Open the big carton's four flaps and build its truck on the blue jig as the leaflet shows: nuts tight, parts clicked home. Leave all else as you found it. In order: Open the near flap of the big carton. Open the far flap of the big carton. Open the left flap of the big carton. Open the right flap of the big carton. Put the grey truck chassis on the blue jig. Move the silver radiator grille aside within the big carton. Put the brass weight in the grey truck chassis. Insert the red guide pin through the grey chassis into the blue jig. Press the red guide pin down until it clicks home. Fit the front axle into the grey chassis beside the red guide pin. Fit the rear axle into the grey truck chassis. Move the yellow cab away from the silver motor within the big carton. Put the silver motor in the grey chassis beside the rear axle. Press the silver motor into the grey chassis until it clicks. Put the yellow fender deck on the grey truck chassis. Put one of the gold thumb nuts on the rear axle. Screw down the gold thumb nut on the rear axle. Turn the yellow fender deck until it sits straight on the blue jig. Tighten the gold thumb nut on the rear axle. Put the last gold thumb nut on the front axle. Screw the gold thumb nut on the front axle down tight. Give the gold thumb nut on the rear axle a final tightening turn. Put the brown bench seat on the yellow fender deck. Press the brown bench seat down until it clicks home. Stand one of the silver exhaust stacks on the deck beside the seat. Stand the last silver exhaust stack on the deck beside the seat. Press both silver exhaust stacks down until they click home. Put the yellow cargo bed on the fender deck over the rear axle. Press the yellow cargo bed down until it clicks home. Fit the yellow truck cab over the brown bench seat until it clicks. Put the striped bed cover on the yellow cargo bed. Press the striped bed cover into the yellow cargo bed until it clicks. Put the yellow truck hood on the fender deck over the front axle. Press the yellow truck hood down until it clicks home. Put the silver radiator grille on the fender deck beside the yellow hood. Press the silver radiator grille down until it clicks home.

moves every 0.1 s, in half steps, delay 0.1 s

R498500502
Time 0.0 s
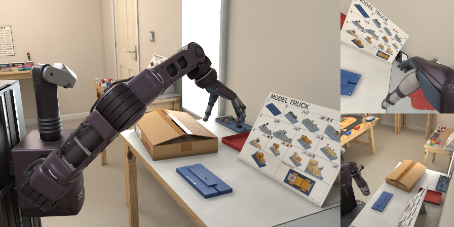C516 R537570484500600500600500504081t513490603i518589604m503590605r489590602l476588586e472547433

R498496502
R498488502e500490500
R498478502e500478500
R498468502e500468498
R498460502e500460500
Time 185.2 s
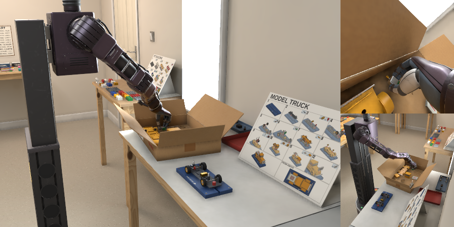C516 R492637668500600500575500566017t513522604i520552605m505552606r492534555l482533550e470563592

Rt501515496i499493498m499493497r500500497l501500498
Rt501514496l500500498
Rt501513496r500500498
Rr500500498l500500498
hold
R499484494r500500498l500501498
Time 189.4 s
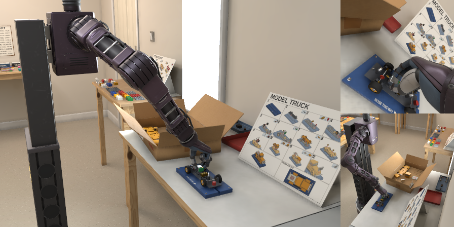C516 R526630532499600500591501540015t513524604i520552605m505552605r491535547l482535543e477536488

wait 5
R501498504
hold
hold
hold
R498504502
R498508502502502502500
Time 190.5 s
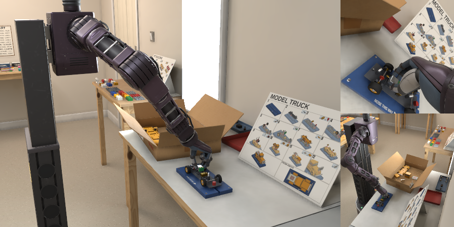C516 R526630533499600500591501540015t513524604i520552605m505552605r491535547l482535543e477536488

R498510500
R498510500t500514496i499492498m500493498r500501500
hold
R498502502
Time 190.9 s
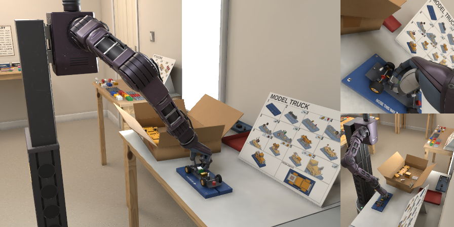C516 R526632533499600501592501540015t513524604i520552605m505552605r491535547l482535543e477537488

hold
hold
hold
Rt501507499i499496499m500496499
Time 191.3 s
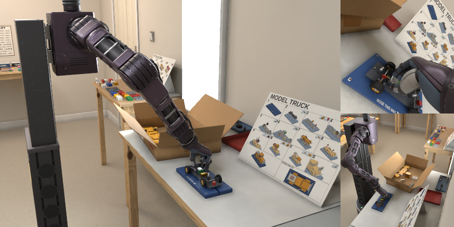C516 R526632533499600501592501540015t512524604i520552606m505552606r491536547l482535543e477538488

Rt501500500i500500501m500499500
Rt500498500i500502500m500502500
Rt500496500i500504500m500505500
Rt500494499i500508499m500509499r500500501l500500501
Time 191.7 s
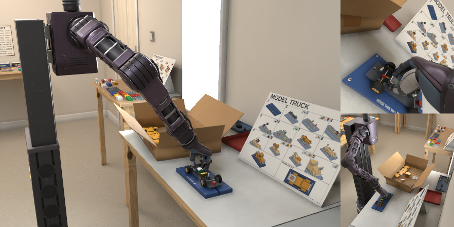C516 R526632533499600501592501540019t512522605i520553606m505553606r491536547l482535543e477538488

R500496502m500507499r500497503l501498504
R500484502t500499500i500504500r500498505l500499503
R498472502i500501500m500501500r500499503l501498505
R498476500m500499500r500500502l500500503
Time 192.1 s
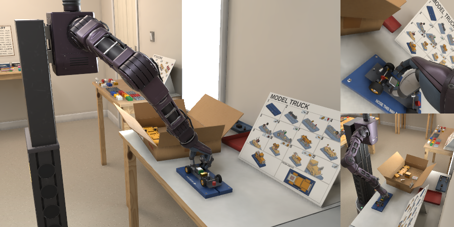C516 R526630533499600501592501540030t512517604i520560606m505561605r491534551l482534546e477537488

Rr500500502
Rl500500501
Rr500500502l500500501
Rr500500502
R498498502
